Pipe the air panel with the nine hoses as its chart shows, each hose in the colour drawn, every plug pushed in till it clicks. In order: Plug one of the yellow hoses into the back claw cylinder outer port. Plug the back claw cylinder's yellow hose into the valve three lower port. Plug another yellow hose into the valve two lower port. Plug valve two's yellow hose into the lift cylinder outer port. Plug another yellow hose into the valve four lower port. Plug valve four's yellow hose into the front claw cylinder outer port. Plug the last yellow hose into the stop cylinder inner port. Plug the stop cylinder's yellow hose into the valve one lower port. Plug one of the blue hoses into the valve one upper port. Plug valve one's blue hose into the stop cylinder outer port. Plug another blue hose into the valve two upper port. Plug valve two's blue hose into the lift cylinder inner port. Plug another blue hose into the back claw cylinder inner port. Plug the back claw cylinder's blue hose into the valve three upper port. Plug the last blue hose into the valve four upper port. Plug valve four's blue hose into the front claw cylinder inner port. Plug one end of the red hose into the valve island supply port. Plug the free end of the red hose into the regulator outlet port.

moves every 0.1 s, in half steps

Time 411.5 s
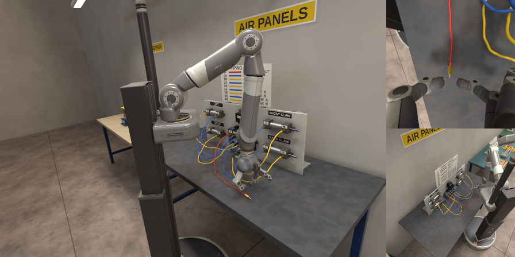C518 R553657476500600500588500548025t500475658i530623658m500523660r470624657e558488480

R489558520500498500500
R494556514
R496546507
R497538503
R498526501
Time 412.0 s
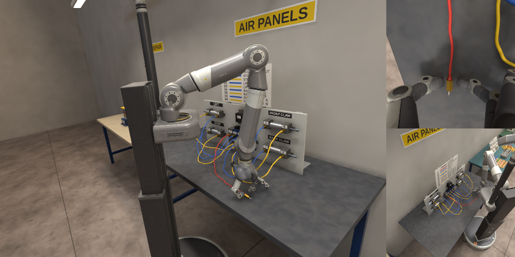C518 R551671479500600500587500549025t500475658i530623658m500523660r470624657e565503484

R500512500i500502498
hold
hold
hold
hold
Rt500505500i500502498m500495500
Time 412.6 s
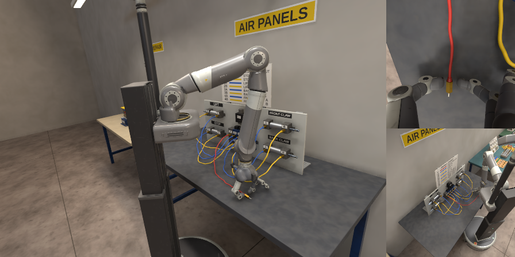C518 R552672479500600500587500549024t500475658i530623659m500523660r470624657e566505485

hold
Rm500495499
Rt500503500m500495499
Rt500503500m500495500
Rt500503500m500495500
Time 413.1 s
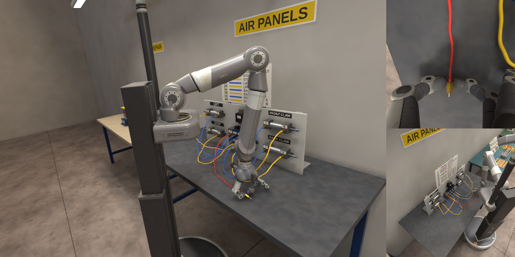C518 R552672479500600500587500549011t500481658i530622659m500515660r470624657e566505485

Rt500504500m500495500
Rt500500499m500498499
Rt500506496i500500499m500488493r500496503
Rt500513492i500497503m500479486r500493506
Rt500516490i500493505m500475483r500492506
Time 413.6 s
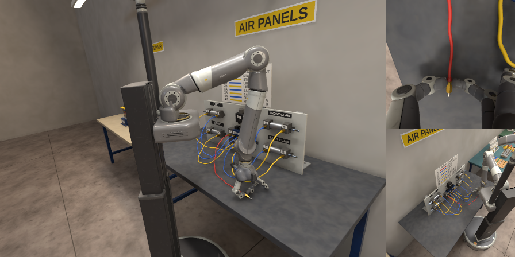C518 R552671479500600500587500549007t500481658i530619662m500512659r470620661e566505485

Rt500517489i500493505r500492506
Rt500519488i500492506m500474484r500492506
Ri500492505m500475484r500492505
Ri500492505r500492505
Ri500493505r500492505
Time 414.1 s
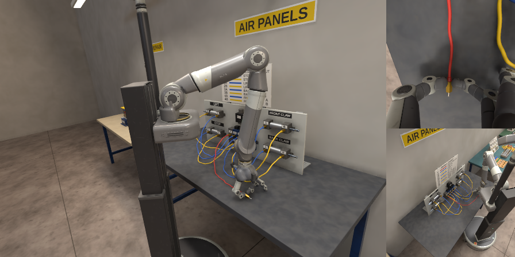C518 R552671480501600500587499549007t500482659i530610668m500512659r470610668e566504484

Ri500492505r500492505
hold
Ri500496502r500492505
R498502499499500502500i500494503r500492505
Ri500493504r500492505
R497498497i500492505r500492505
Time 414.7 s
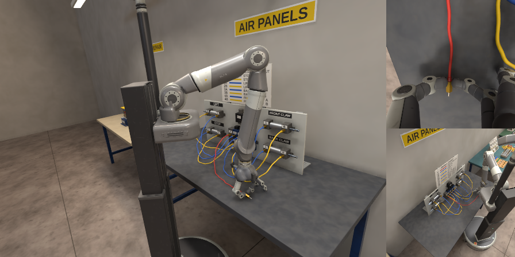C518 R552671480502600501587498549006t500482659i530607670m500512659r470607670e566504484

R497482497i500492505r500492505
R498464499
R498448501
R500432500
R500412500
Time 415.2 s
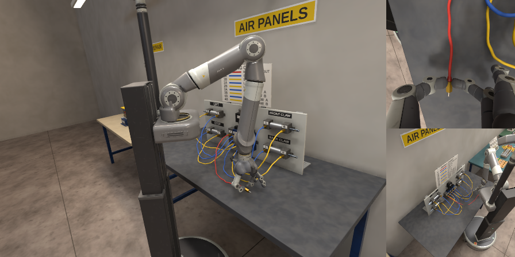C518 R552659479501600500587499549006t500482659i530599675m500512659r470599675e560492483

R500398500
R500392500
R498390501
R498390501
R501390504
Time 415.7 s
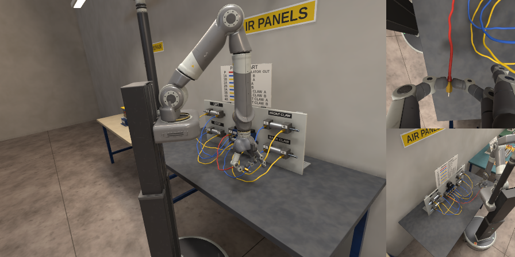C518 R551629479501600500587499549006t500482659i530599675m500512659r470599675e537462480

R502390520501490502500
R502392543501478502500
R502414572501468502500
R506440598499460502500
R509460616499452502500
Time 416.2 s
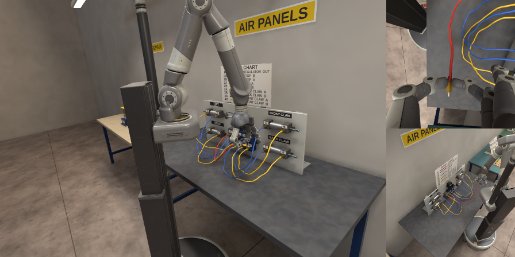C518 R552604494501600499574500568006t500483658i530599675m500512660r470599675e510446484

R508470622501446504500
R506476621501444504500
R506476621502442501500
R506476623502440501500
R506476623501438504500
